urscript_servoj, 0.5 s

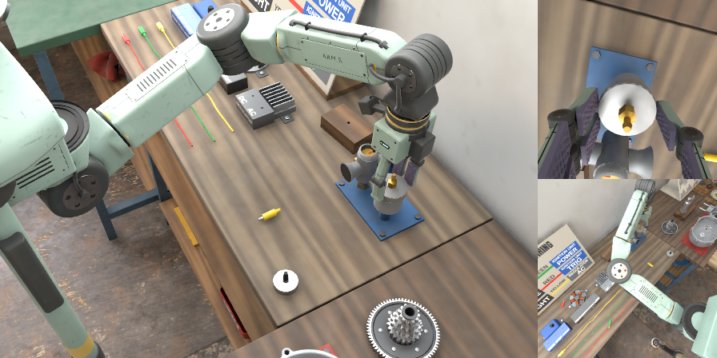R joints -3 107 75 82 -105 -107 5, 640 -353 954, 0 1 -100, -100 -2 0, 54. Torso joints 559. Base. Camera 93 -710 1710, 40 50 -77, 77 -64 -2
servoj([-0.0478, 1.8608, 1.3116, 1.4366, -1.8313, -1.8635, 0.0872])
rq_move(140)
set_torso([0.559])
set_base([0.000, 0.000, 0.0000])

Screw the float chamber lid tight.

servoj([-0.0488, 1.8652, 1.3171, 1.4389, -1.8398, -1.8528, 1.2005])
rq_move(160)
set_base([0.000, 0.000, -0.0001])
